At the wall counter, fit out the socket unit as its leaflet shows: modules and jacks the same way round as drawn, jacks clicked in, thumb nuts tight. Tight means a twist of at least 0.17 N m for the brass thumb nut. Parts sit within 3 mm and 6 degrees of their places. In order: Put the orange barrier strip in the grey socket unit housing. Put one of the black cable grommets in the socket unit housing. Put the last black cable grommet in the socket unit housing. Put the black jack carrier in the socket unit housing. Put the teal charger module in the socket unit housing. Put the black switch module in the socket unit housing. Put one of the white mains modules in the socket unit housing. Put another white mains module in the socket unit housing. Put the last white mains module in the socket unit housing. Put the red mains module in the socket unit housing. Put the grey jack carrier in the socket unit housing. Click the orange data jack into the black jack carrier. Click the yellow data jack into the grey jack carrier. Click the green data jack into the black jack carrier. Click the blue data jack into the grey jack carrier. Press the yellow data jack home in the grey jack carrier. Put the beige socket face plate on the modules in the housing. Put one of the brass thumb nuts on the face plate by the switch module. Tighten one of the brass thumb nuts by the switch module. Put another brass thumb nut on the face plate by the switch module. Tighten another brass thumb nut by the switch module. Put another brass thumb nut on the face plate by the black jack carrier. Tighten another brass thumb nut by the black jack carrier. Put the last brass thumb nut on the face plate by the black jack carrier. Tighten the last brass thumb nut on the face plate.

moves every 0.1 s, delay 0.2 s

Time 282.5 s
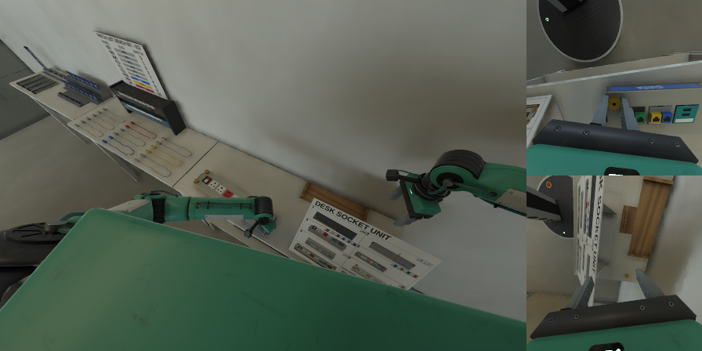C556 R605633306500600500520500598079e660551236 L500705317500600500443500582022e409633308 E514555

L500500498500554500500
L500500498500553500500
L500500497500554499500
L499500497500554499500e509480521
L499500497500554500500
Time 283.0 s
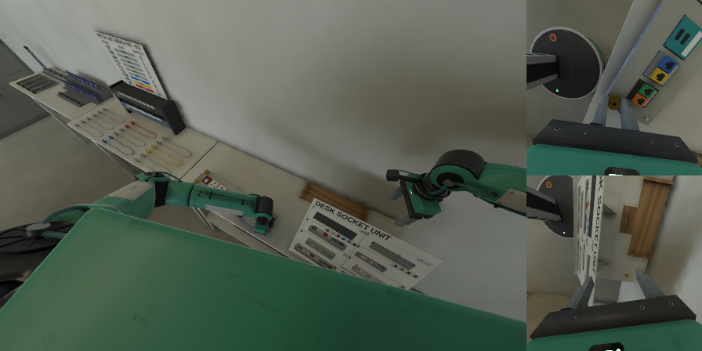C556 R605633306500600500520500598079e660551236 L500705317500600500536500593022e412623321 E514555

L499500497500554500500
L499500496500554500500
L499500496500553500500
L499500496500554500500e515479518
L499500496500554500500e517477518
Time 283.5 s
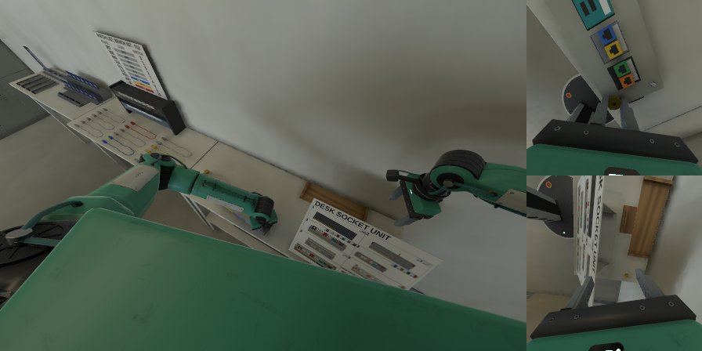C556 R605633306500600500520500598079e660551235 L500705317500600500598500521022e416612331 E514555

L498500496500553500500e517478517
L498500496500554500500
L498500496499554500500
L498501496499555500500
L497501496500554500500
